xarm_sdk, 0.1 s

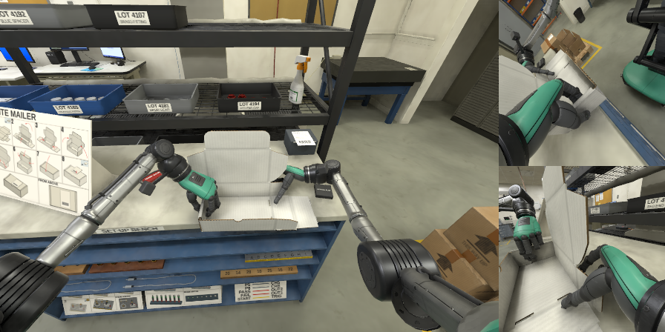R 570 -141 229, -23 76 -61, 79 51 34, 71, tips 23 -10 124, 20 45 120, 6 107 125, -10 40 66, -22 39 60. L 498 67 230, 2 4 -100, 29 96 5, 5, tips 18 -37 124, 24 -58 125, 6 -55 123, -10 -44 55, -22 -42 51. Base. Head -8 36. Camera 108 -12 710, 77 -11 -63, -14 -99 1
right.set_servo_cartesian([570.2, -141.3, 228.8, 151.0, -45.7, 144.7])
right.set_gripper_position(630)
right.move_thumb(23.5, -10.4, 123.8)
right.move_index(20.4, 45.0, 119.8)
right.move_middle(5.8, 106.6, 124.8)
right.move_ring(-9.9, 40.1, 66.2)
right.move_little(-21.7, 38.9, 60.0)
left.set_servo_cartesian([498.1, 66.8, 229.9, 177.2, 0.4, 163.1])
left.set_gripper_position(42)
left.move_thumb(17.7, -36.7, 123.9)
left.move_index(23.8, -57.7, 124.9)
left.move_middle(6.4, -55.2, 122.7)
left.move_ring(-9.8, -43.5, 55.2)
left.move_little(-21.7, -42.2, 50.7)
base.move(0.0, 0.0, 0.0)
head.move(-8.1, 36.0)

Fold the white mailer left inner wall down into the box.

right.set_servo_cartesian([568.5, -139.5, 221.9, 150.3, -45.4, 145.0])
right.move_thumb(16.3, -11.5, 123.5)
right.move_index(20.2, 42.2, 118.0)
right.move_middle(5.8, 107.2, 125.1)
right.move_ring(-9.9, 40.1, 66.1)
right.move_little(-21.2, 38.7, 60.3)
left.set_servo_cartesian([496.6, 67.0, 214.5, 177.2, -0.1, 163.0])
left.set_gripper_position(1)
left.move_thumb(17.3, -48.5, 119.5)
left.move_index(23.0, -53.0, 123.5)
left.move_middle(6.2, -53.4, 122.1)
left.move_ring(-9.9, -43.3, 56.0)
left.move_little(-21.3, -42.2, 50.9)
base.move(-0.1, 0.0, 0.0)
